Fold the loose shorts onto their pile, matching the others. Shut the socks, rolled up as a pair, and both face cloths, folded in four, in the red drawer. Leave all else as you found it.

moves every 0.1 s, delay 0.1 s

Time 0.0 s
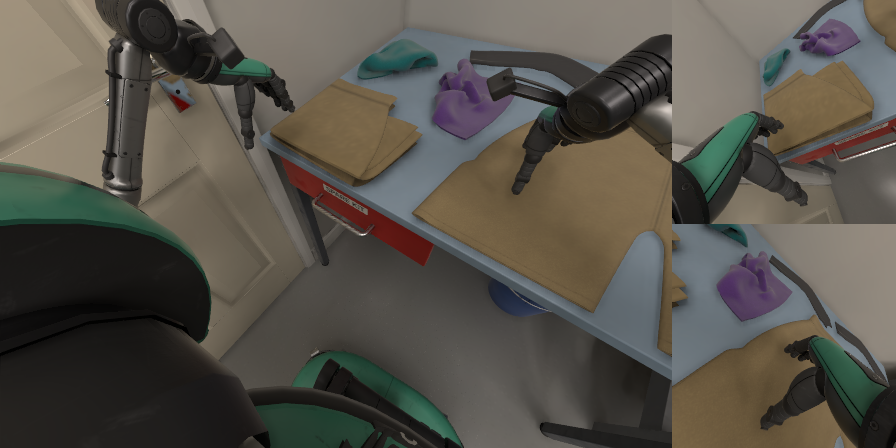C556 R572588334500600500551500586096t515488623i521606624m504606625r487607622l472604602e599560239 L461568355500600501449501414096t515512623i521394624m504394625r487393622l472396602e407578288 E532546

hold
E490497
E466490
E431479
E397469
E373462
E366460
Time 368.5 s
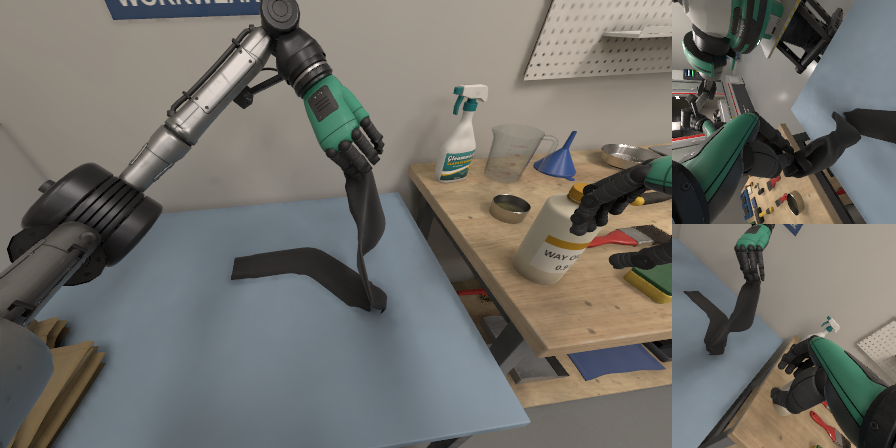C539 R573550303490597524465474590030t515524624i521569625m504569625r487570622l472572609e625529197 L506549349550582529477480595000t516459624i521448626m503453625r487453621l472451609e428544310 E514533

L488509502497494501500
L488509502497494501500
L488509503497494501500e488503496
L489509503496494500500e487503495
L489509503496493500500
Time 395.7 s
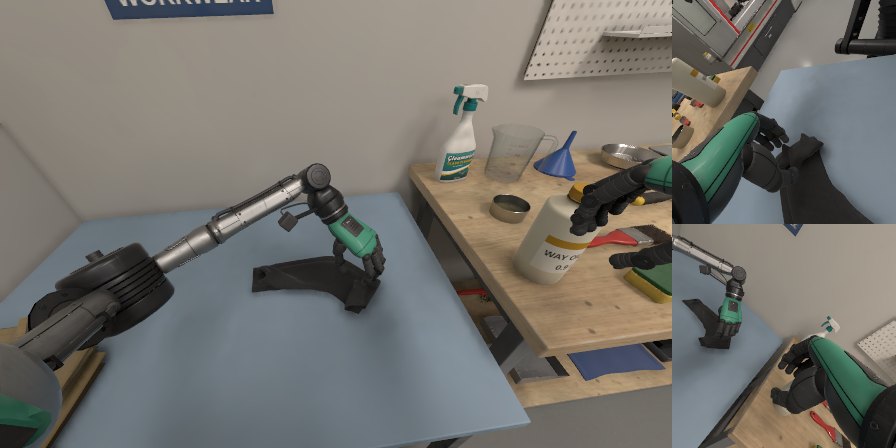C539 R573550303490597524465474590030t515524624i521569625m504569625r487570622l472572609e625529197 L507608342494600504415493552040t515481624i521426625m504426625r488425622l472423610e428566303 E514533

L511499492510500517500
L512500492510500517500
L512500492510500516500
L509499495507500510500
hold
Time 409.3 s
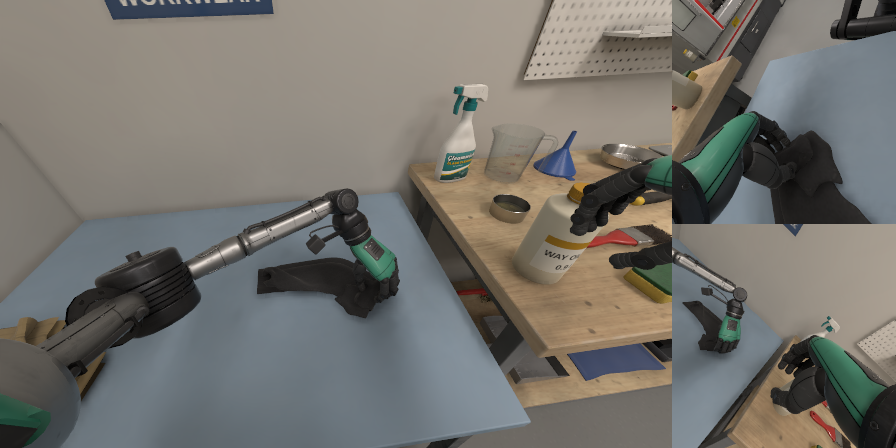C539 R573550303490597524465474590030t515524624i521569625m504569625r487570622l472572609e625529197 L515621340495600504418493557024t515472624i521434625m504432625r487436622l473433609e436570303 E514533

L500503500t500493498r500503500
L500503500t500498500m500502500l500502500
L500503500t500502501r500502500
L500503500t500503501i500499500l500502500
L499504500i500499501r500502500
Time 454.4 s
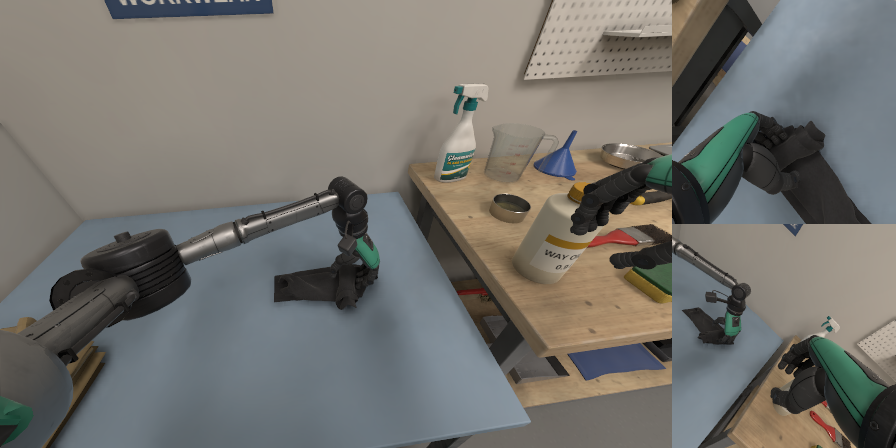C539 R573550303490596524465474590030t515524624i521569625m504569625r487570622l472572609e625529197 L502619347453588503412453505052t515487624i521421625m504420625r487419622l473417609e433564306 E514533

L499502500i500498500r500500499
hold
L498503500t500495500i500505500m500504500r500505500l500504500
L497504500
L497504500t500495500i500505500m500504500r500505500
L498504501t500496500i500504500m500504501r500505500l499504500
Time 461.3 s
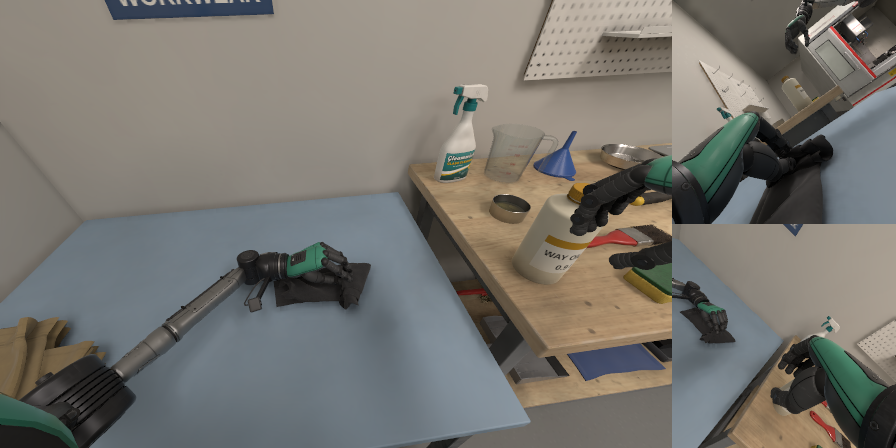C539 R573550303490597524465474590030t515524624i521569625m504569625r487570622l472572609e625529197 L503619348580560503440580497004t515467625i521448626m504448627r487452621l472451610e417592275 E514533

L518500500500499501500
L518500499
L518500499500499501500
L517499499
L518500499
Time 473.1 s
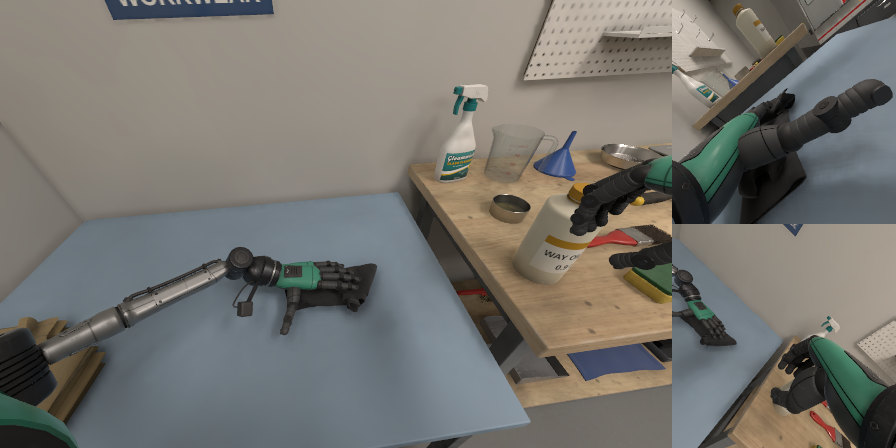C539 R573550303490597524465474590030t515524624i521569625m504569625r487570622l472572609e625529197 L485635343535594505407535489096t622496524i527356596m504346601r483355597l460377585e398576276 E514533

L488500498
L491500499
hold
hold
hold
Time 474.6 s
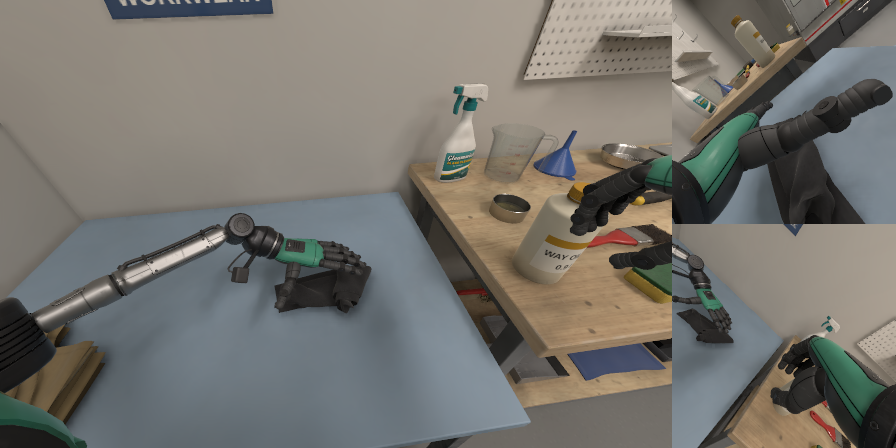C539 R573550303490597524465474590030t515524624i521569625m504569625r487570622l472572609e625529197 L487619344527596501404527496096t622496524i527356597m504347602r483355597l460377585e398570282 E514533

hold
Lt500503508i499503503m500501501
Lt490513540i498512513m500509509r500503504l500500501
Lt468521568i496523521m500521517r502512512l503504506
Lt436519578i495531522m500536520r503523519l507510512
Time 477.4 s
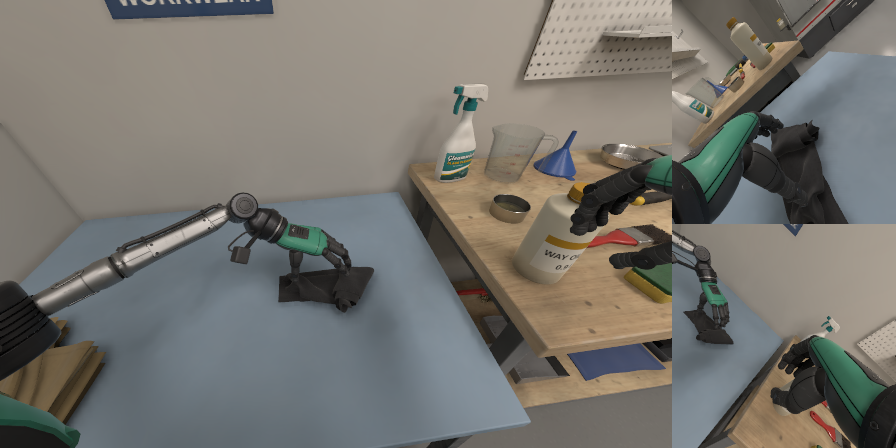C539 R573550303490597524465474590030t515524624i521569625m504569625r487570622l472572609e625529197 L487611344519598500402519499096t515512623i521394624m504393625r487393621l472395602e399566286 E514533

L507494502501503503500t500489501i500516501m500512500r500512500l501509505
L512492503501505505500t500488501i500516501m500513500r500512500
L515493504500505505500t500486500i500513500m500513500r500512500
L518494504500505505500t500487500i500514500m500512500r500512500l500507503
L519494504500505505500t500487500i500513500m500512500r500512500l500510503
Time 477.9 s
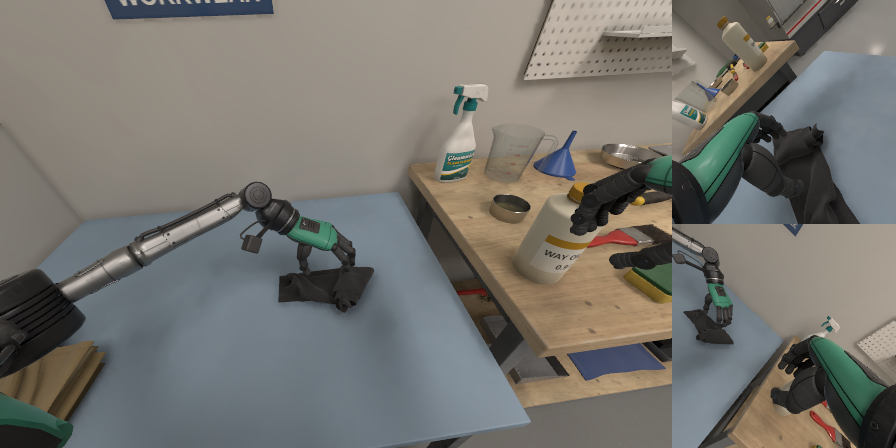C539 R573550303490597524465474590030t515524624i521569625m504569625r487570622l472572609e625529197 L494608346511599499401511507062t515493624i521419625m504413625r488412622l472406608e405566292 E514533

L520495504501506505500t500487500i500512500m500512500r500512500l500511502
L520495505501506504500t500488500i500511500m500512500r500512500l500511501
L519497504501505504500t500490500i500504500m500512500r500512500l500511500
L518498504501505505500t500491500i500504500m500510500r500511500l500511500
L516500503501505505500t500496500i500503500m500505500r500505500l500511500
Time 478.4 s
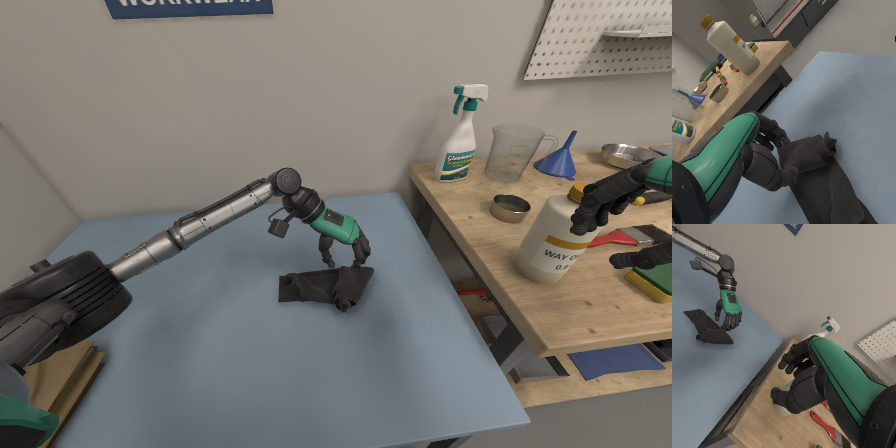C539 R573550303490597524465474590030t515524624i521569625m504569625r487570622l472572609e625529197 L502606348503600500401503516034t515478624i521430625m504429625r488429622l472424609e417566299 E514533

L516501503501506504500t500498500i500503500m500503500r500503500l500504500
L515502504501506504500i500499500m499500500l500503500
L516504504501506504500t500497499i500501500m500502500
L516505504501506504500t500499500i500501500m500501500r500501500
L516507503502506504500t500498500i500501500
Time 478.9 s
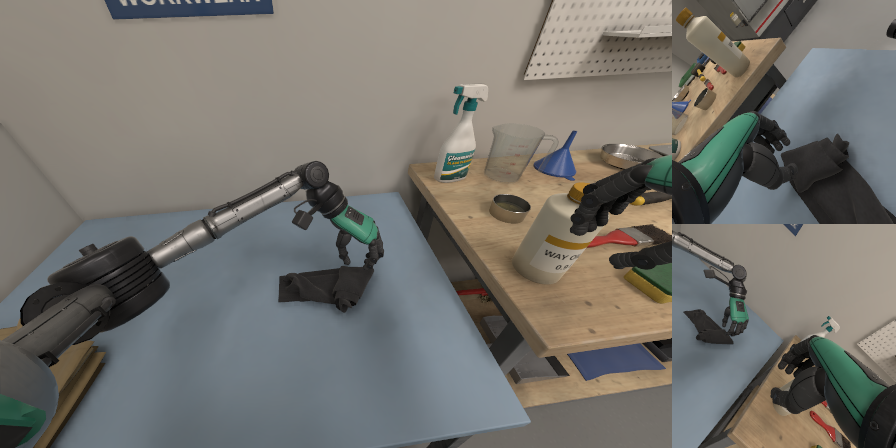C539 R573550303490597524465474590030t515524624i521569625m504569625r487570622l472572609e625529197 L510608350496600501403496526027t515475624i521433625m504433625r488432622l472430609e428565304 E514533

L512505502501504503500t500494499i500503499m500501499
L506503501501502502500t499500500i500500501m500501500
Lt500500501i500499500m500499500
L500499500t500502501m500499501
hold
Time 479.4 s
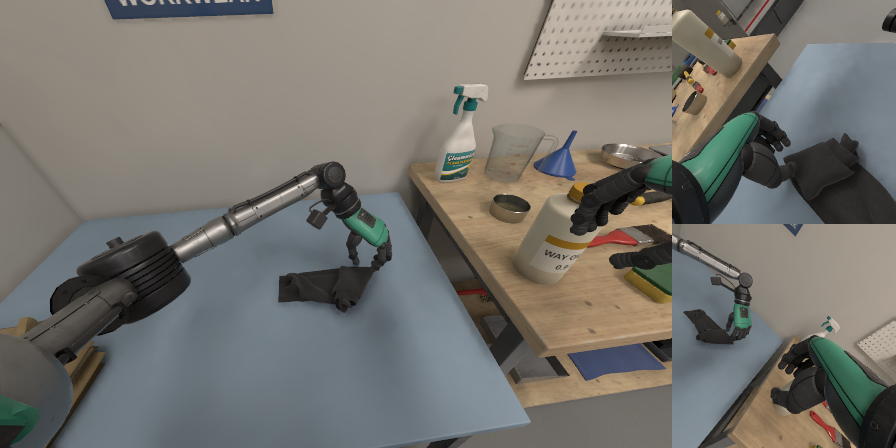C539 R573550303490597524465474590030t515524624i521569625m504569625r487570622l472572609e625529197 L513609351493600503405492530026t515474625i521433625m504433625r488432622l472430609e433565305 E514533

hold
hold
L498505499500502499500t500498500i500499501m500501500r500502500l500503500
L495511497499505499500t500494499i500501500m500502499
L495515497499506500500t500498500m500503500l500502500
L497515497499506500500t500498500m500501500r500501500l500501500
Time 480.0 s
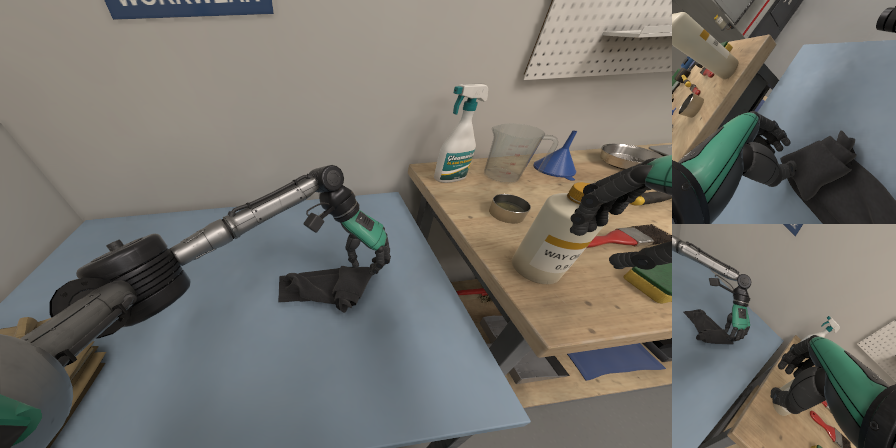C539 R573550303490597524465474590030t515524624i521569625m504569625r487570622l472572609e625529197 L512613350494600502406493534022t515470624i521433625m504434625r488434622l472432609e433566305 E514533

L498515498500505500500t500495499i500503500m500501500
L499514499t500501500i500499500e501502499
L500514500i500502500e501501500
L500513500500501500500i500501500
L500509499
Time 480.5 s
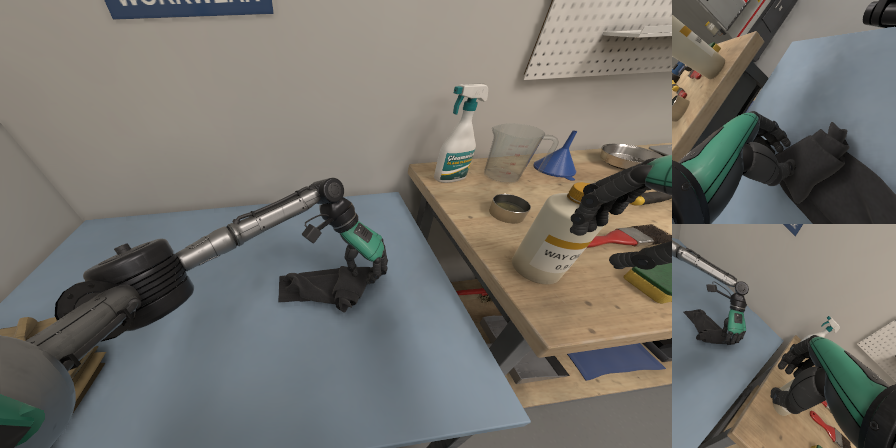C539 R573550303490597524465474590030t515524624i521569625m504569625r487570622l472572609e625529197 L511620350494600502408493539021t515470624i521435625m504435625r488434621l472433609e434567304 E514533

hold
hold
hold
L500501500
L500502500
L500502500
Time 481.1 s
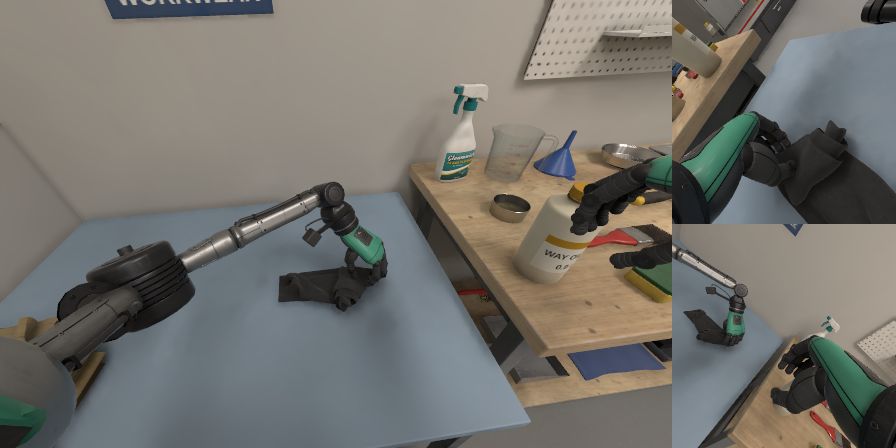C539 R573550303490597524465474590030t515524624i521569625m504569625r487570622l472572609e625529197 L511621350494600503408493539021t515471624i521435625m504435625r488434621l472433609e434568304 E514533

L499502500t500501500
L499503500
hold
L500502500
hold
L500502500t500502501
hold
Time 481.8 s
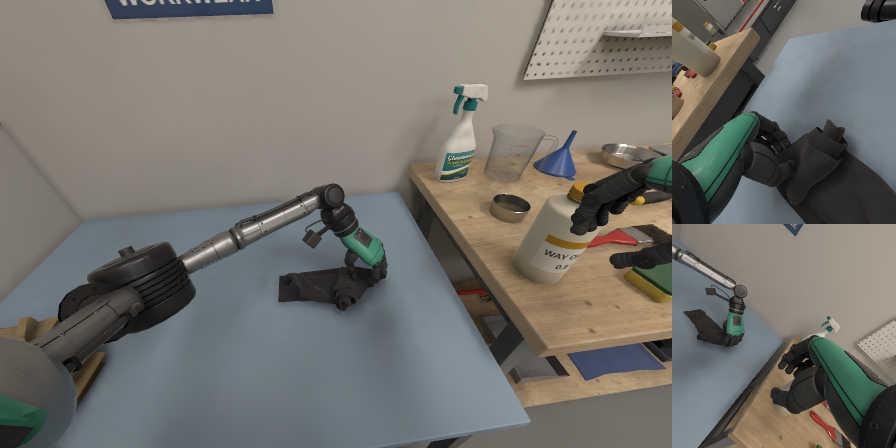C539 R573550303490596524465474590030t515524624i521569625m504569625r487570622l472572609e625529197 L511622350494600503408493539021t515471624i521435625m504435625r488434621l472433609e434568304 E514533

hold
Lt500496500i500504500m500505500r500505500l500506500
L499502500t500495500
L499503500t500495500i500504500r500505500l500506500
Lt500495500i500505500m500505500r500505500l501506500
Lt500494499m500505500r500505500l501506500
Lt500494499i500505500r500505500l500506500
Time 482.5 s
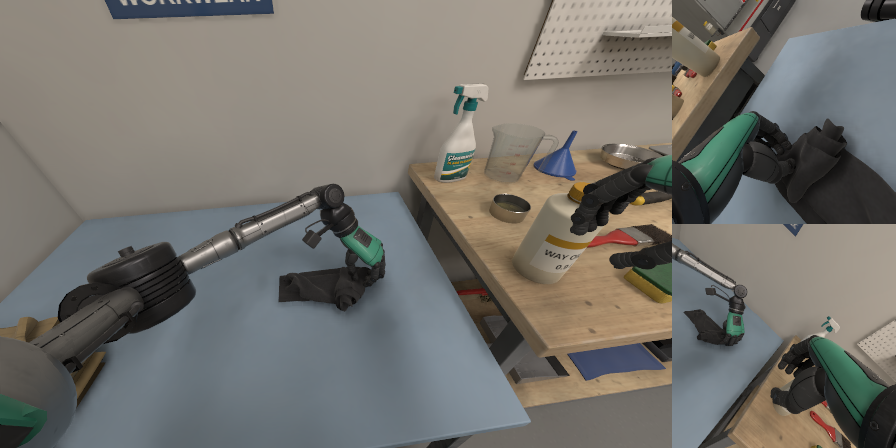C539 R573550303490596524465474590030t515524624i521569625m504569625r487570622l472572609e625529197 L511622350493600503408493539012t515467625i521441625m504441625r488441622l472441610e434568304 E514533

Lt500493499i500505500m500505500r500505500l500506500
Lt500499500i500505500m500505500r500505500l500506500
Li500506500m500505500r500505500l500506500
L500503500i500507499m500506499r500505500
Li500507498m500506499r500505500
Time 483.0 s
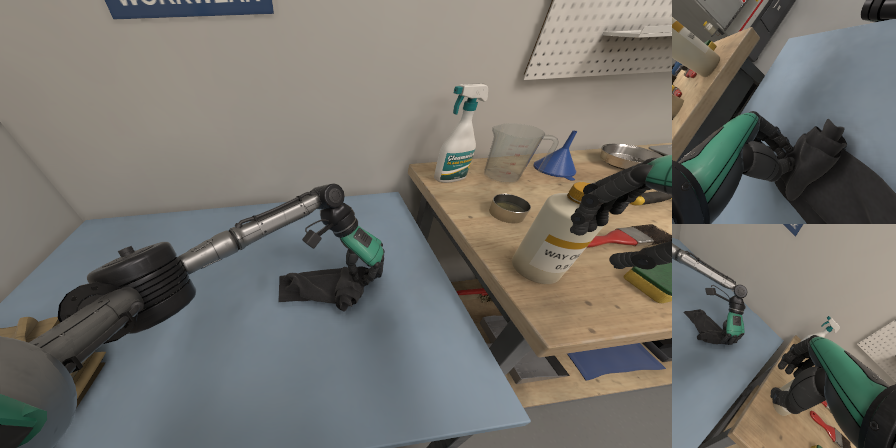C539 R573550303490596524465474590030t515524624i521569625m504569625r487570622l472572609e625529197 L511622350493600503408493539005t515466625i521446626m504447626r488449622l472450610e434568304 E514533

Lt500494498i500505498m500502499
Lt501485496i499507497m500503498
Lt502478493i499510496m501504497
Lt502476491i498512495m501505497
hold
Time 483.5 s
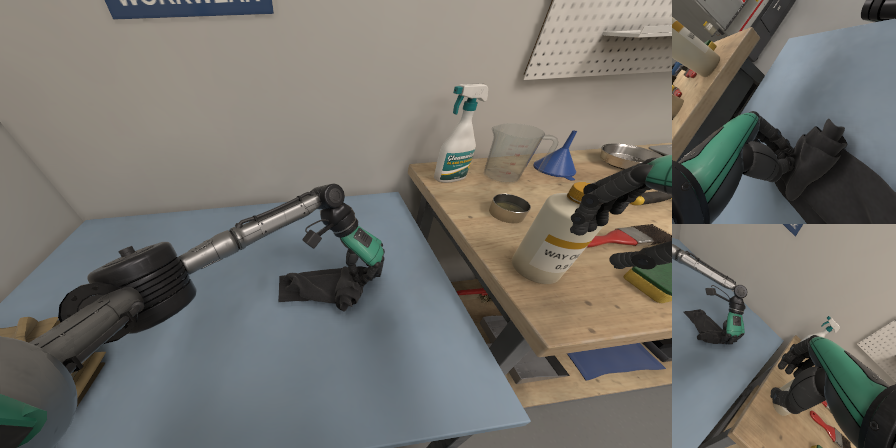C539 R573550303490596524465474590030t515524624i521569625m504569625r487570622l472572609e625529197 L511622350494600503408493539000t515464625i521449626m504449625r488453622l472451610e434568304 E514533

Lm500506497
Lt502478492
hold
hold
L500503500
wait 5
L500499500498499495500
L500494500496497490500
L499492501495497487500
L498491501495497487500i501514495
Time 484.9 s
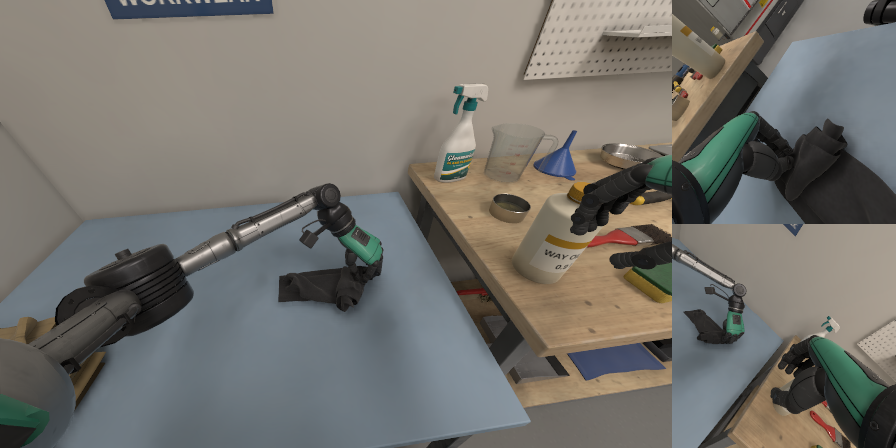C539 R573550303490597524465474590030t515524624i521569625m504569625r487570622l472572609e625529197 L511621350502600500407502537000t514464625i519448626m504449625r488453622l472451610e431570302 E514533

L497491501495497487500
L496491500495496487500
L494492500495496488500t502478491i497514494m501507497
L492494500496496488500
L492494499496496487500t502479492
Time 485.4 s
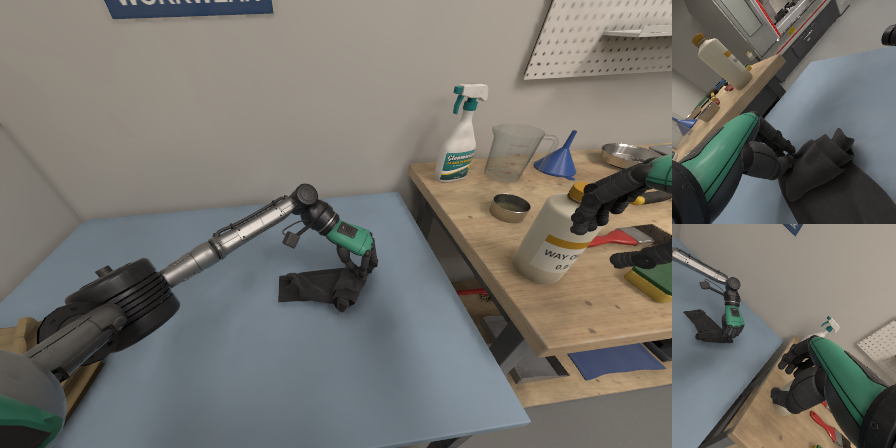C539 R573550303490596524465474590030t515524624i521569625m504569625r487570622l472572609e625529197 L510616350523597492408525531000t515462624i524449626m504451625r488453622l472451610e426573299 E514533

L491495499496496487500
L491496499495496488500
L491498500496496488500
L491500499497495488500
L490501499497495487500
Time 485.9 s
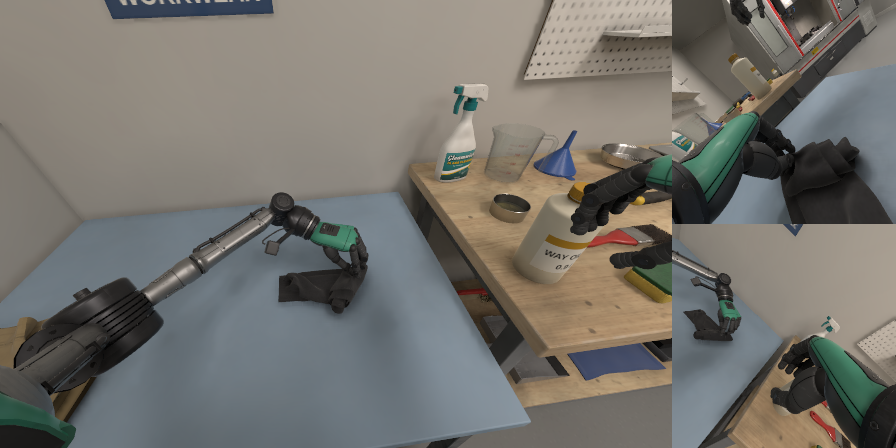C539 R573550303490596524465474590030t515524624i521569625m504569625r487570622l472572609e625529197 L506614349544589489414546522000t515461624i524448626m504451625r488453622l472451610e421579293 E514533

L489501499497495488500t502480492
L489501499497494488500e490508487
L489501499497494488500
L488501499497495488500
L488502499498495489500
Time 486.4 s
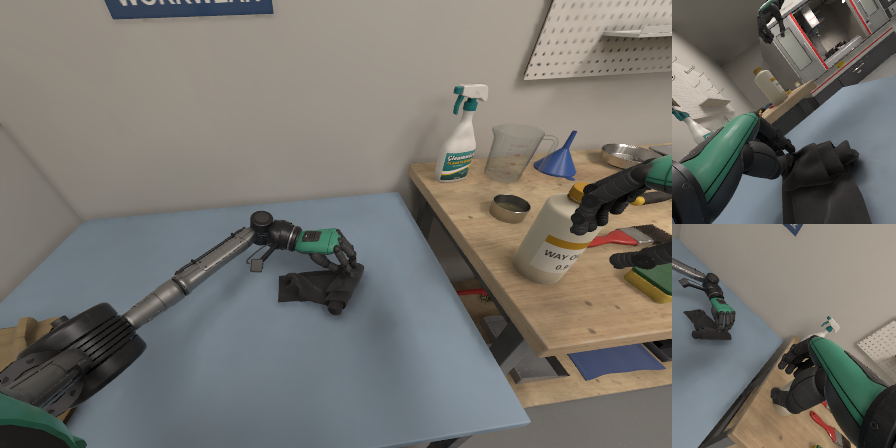C539 R573550303490596524465474590030t515524624i521569625m504569625r487570622l472572609e625529197 L502614349563577490424564512000t515461624i524448626m504451625r488453622l472451610e416583286 E514533

L489502498499495490500
L490504498499495491500
L489506499499495491500
L489508499499495492500
L489508498499496493500
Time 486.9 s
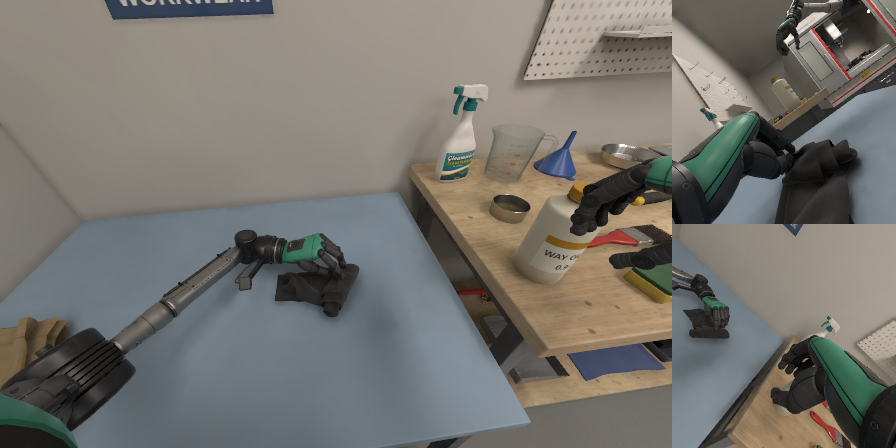C539 R573550303490597524465474590030t515524624i521569625m504569625r487570622l472572609e625529197 L497616349576565495435576504000t515460624i524448626m504451625r488453622l472451610e415588280 E514533

L493506498499497495500
L497503499500499498500
hold
hold
hold
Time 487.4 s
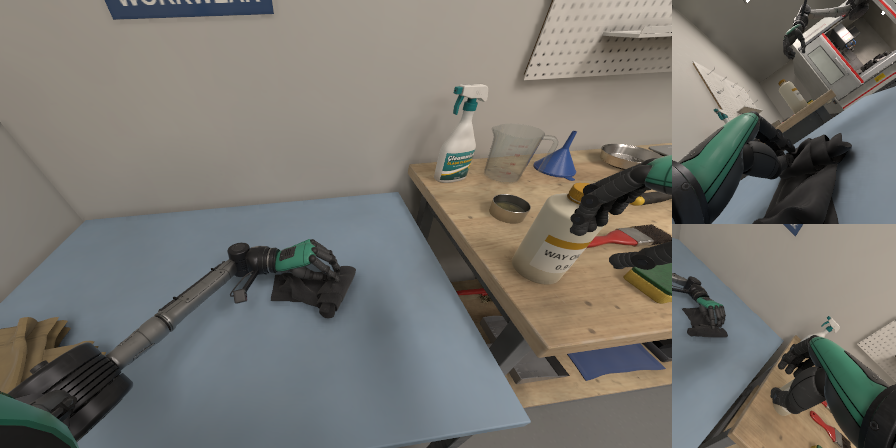C539 R573550303490597524465474590030t515524624i521569625m504569625r487570622l472572609e625529197 L494618348579561497439579502000t515460624i524448626m504451625r488453622l472451610e415589278 E514533

L497500500500497500500
L494500500500494499500
L492500499500492499500
L492500499500493499500
L492501499500493500500
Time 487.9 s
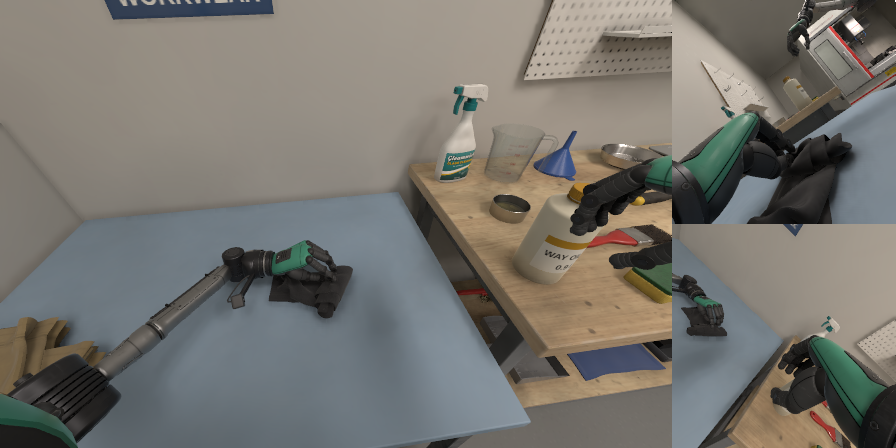C539 R573550303490597524465474590030t515524624i521569625m504569625r487570622l472572609e625529197 L492618348580560504440580496000t515460624i524448626m504451625r488453622l472451610e411590273 E514533

L493502499500494500500
L493503499500494500500e490500490
L493503499500494500500e491499491
hold
hold
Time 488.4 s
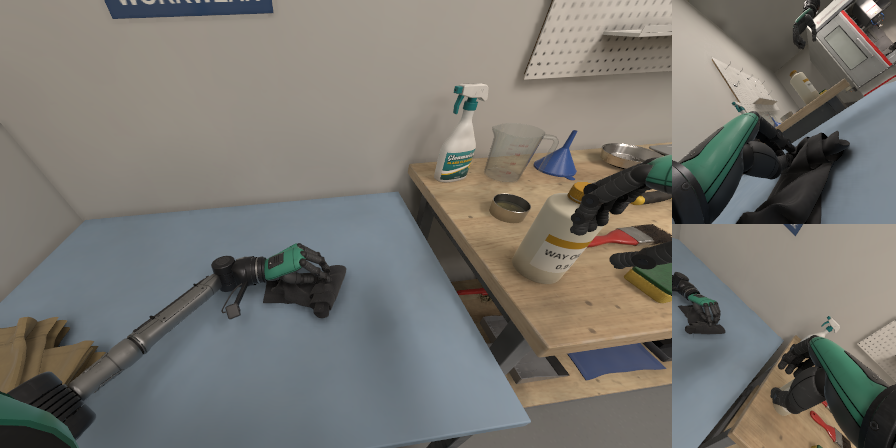C539 R573550303490596524465474590030t515524624i521569625m504569625r487570622l472572609e625529197 L488619348579561512440579491000t515460624i524448626m504451625r488453622l472451610e407590268 E514533

hold
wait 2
Lt502488495i496509496m500500498r500496500l499496500
Lt501501499i497498499m500491500r500489500l498486501
Lt500510500i499489499m500487500r500485501l501486500
Lt501512501i498488499m500486501r500490500l501487500
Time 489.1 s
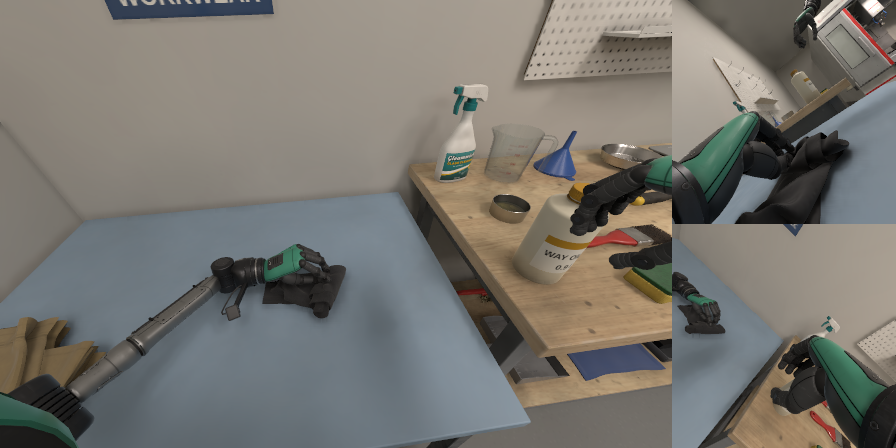C539 R573550303490597524465474590030t515524624i521569625m504569625r487570622l472572609e625529197 L489619348579561512440580491002t515461623i522444626m504444625r488444622l471441610e407590268 E514533

Lt501513502i499488499m500490501r500491500l501493499
Lt500510501i499495500m500496500l500496499
Lt500509501i499500500
Li500502500m500501500
Lt500508501
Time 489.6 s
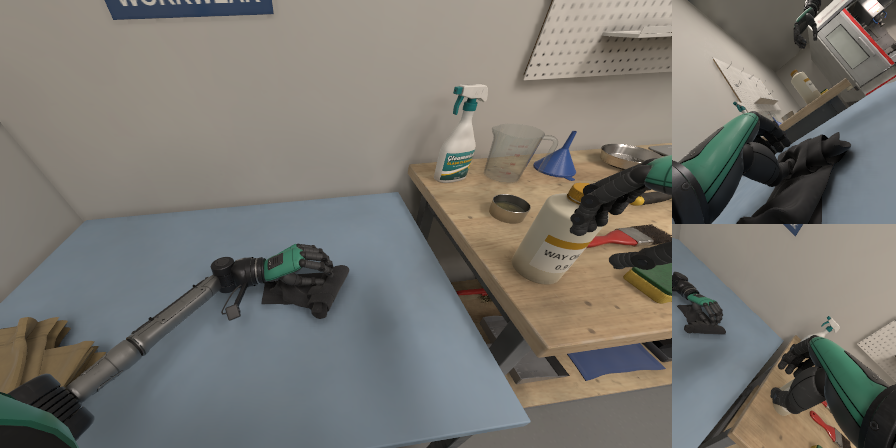C539 R573550303490596524465474590030t515524624i521569625m504569625r487570622l472572609e625529197 L489619348579560512440580491020t515470623i521436625m504436625r487435622l472434609e407590268 E514533

hold
Lt499508502
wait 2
L493500498500500504500t499513501i500495500m500495500r500495500l501494500
L487497498499501509500t499514501
L485493498498502514500t500515501
L487490498498502517500l500499500
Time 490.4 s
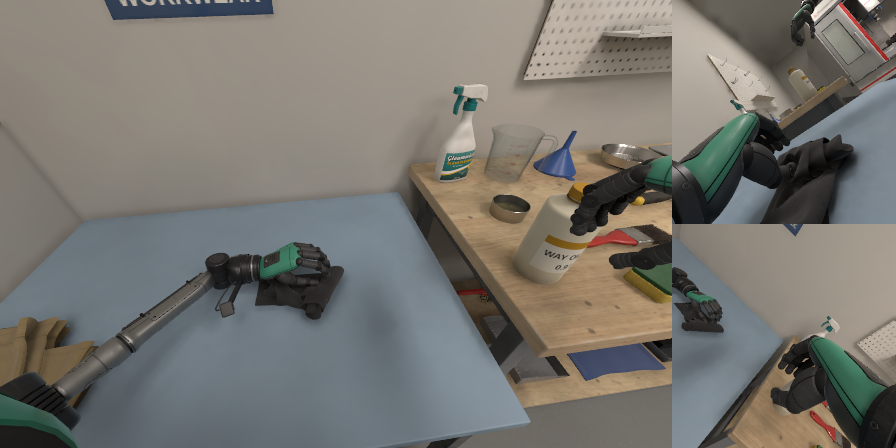C539 R573550303490596524465474590030t515524624i521569625m504569625r487570622l472572609e625529197 L485617348572568510432573491031t515477624i521431625m504431625r487430622l473428609e402586269 E514533

L489488498498502519500t500510501
L490486499498501519500t500506500
L490487499498501518500t500502500
L489489499498501518500t500495500
L487492498498502517500t500491500
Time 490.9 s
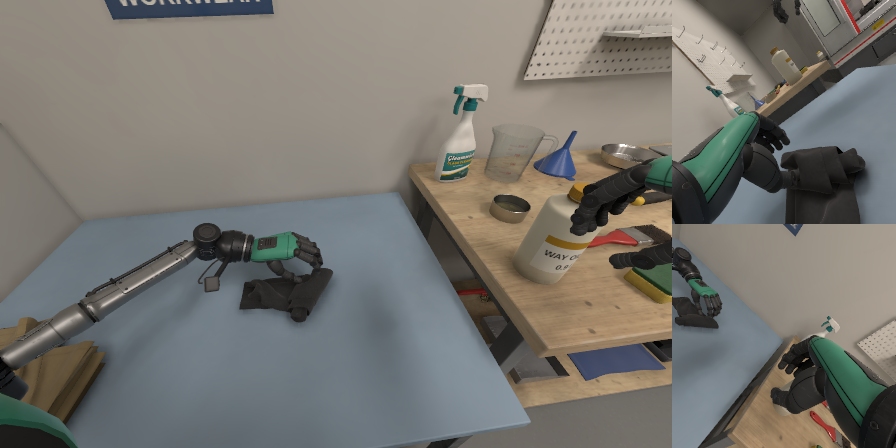C539 R573550303490597524465474590030t515524624i521569625m504569625r487570622l472572609e625529197 L479612347547588506413548490039t515485625i521431625m504431625r487430622l473428609e393572273 E514533

L487492498498502517500
L486493498498501517500t500495499
L486493499498501518500
L485495499498501517500
L486497499499502516500t500499500
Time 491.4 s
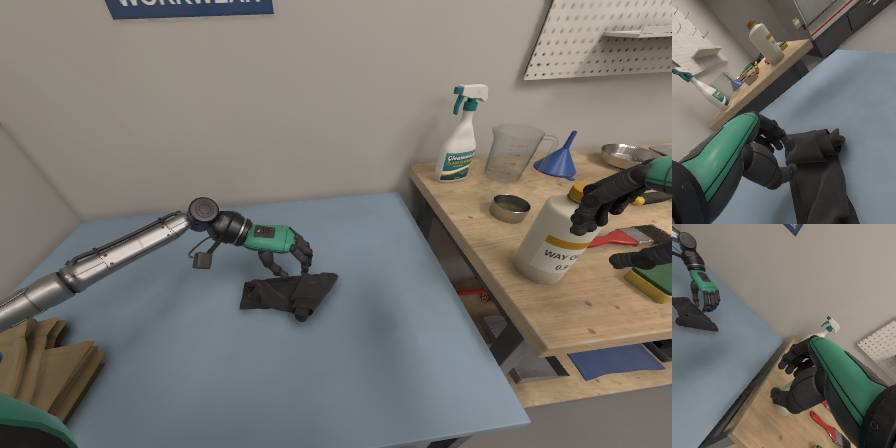C539 R573550303490597524465474590030t515524624i521569625m504569625r487570622l472572609e625529197 L471609346520598502402520490031t515476624i521431625m504431625r487430622l473428609e390564277 E514533

L490499499499501511500
L496499499
Le499496501
hold
hold
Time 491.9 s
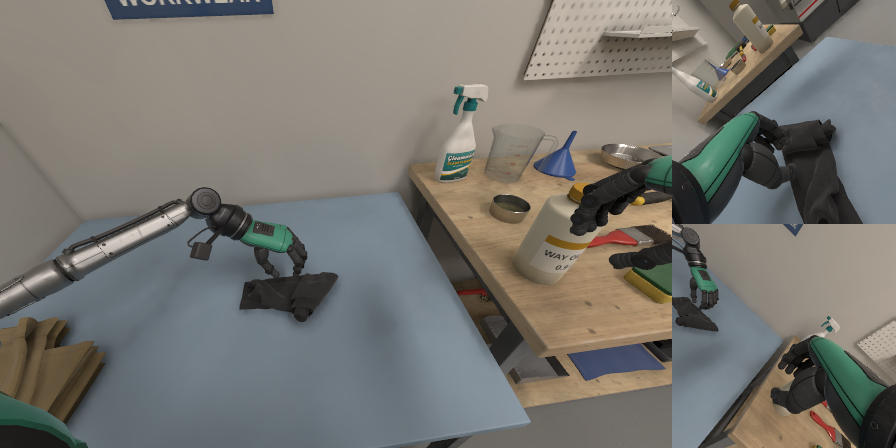C539 R573550303490597524465474590030t515524624i521569625m504569625r487570622l472572609e625529197 L468609345510599501401510491030t515475624i521431625m504431625r487430622l473428609e390561279 E514533

hold
hold
L489500499500500501500
L478500499500500502500
L473501499500500502500
L475502499500500502500
